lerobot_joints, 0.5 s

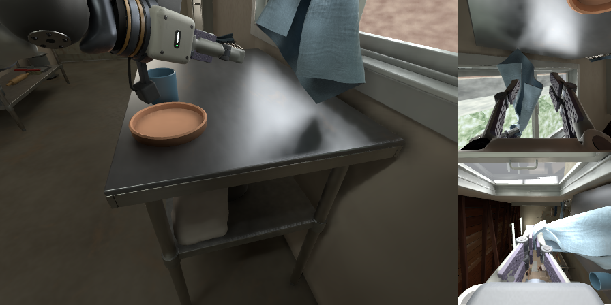R joints 167 -15 22 48 68 -13 23, 624 132 402, 78 63 2, 2 1 -100, 3. L joints 153 81 80 138 -118 -61 56, 455 256 181, 93 -16 -32, 18 98 3, 56. Torso joints 391. Head 31 37. Camera 131 45 266, 68 41 -61, 51 -86 0
{"right_j1.pos": 167.5, "right_j2.pos": -15.4, "right_j3.pos": 22.2, "right_j4.pos": 47.9, "right_j5.pos": 67.9, "right_j6.pos": -13.2, "right_j7.pos": 23.2, "right_grip.pos": 3, "left_j1.pos": 153.1, "left_j2.pos": 81.0, "left_j3.pos": 80.2, "left_j4.pos": 138.0, "left_j5.pos": -117.5, "left_j6.pos": -61.1, "left_j7.pos": 56.3, "left_grip.pos": 47, "t1.pos": 391.0, "pan.pos": 30.9, "tilt.pos": 37.3}

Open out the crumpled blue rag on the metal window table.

{"right_j1.pos": 167.2, "right_j2.pos": -16.4, "right_j3.pos": 20.2, "right_j4.pos": 45.6, "right_j5.pos": 67.4, "right_j6.pos": -14.1, "right_j7.pos": 25.7, "right_grip.pos": 0, "left_j1.pos": 152.9, "left_j2.pos": 81.5, "left_j3.pos": 80.1, "left_j4.pos": 139.2, "left_j5.pos": -118.7, "left_j6.pos": -60.6, "left_j7.pos": 59.1, "left_grip.pos": 47, "t1.pos": 391.0, "pan.pos": 30.9, "tilt.pos": 37.3}
